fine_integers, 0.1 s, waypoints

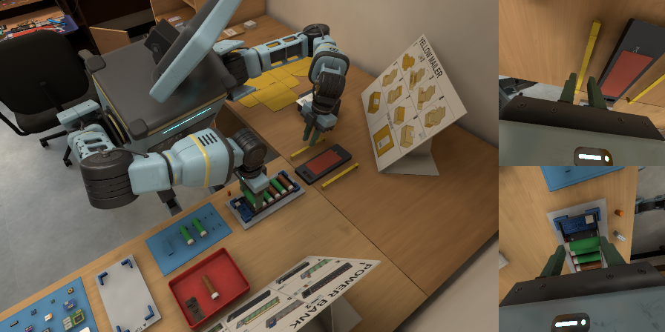R 448 23 62, 0 0 -100, -100 9 0, 64. L 395 323 53, -3 -25 -97, 100 -9 -1, 22. Base. Camera 852 -282 802, -51 39 -77, 64 77 -4
44770,2313,6168,-21224,23136,19,6395,39504,32340,5335,21839,20064,-2832,2204,0,0,0

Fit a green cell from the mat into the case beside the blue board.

44769,2343,3882,-21222,23134,8,5725,39539,32361,5281,21842,20137,-2872,2204,1,0,0
